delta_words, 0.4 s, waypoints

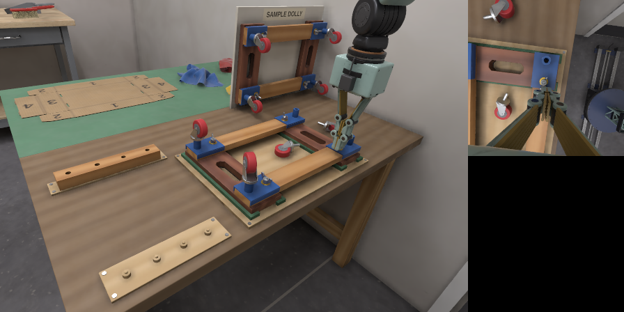R 340 407 739, 1 100 0, 61 0 -79, 0. Base. Camera 1297, 4 54 84, 100 -7 0

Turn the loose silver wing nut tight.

R left 6 down 1 away 42 tipaway 0 B500500500
